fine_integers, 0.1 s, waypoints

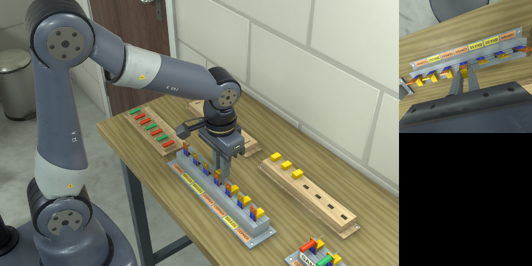R 407 -97 79, 1 0 -100, 8 100 0, 14. Base. Camera -112 -703 827, 47 62 -62, 77 -63 -4
40686,-9716,7895,1311,31334,-26,1383,0,0,0

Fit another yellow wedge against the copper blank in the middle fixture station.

40815,-9759,5892,1314,31339,56,0,-3,-15,-1
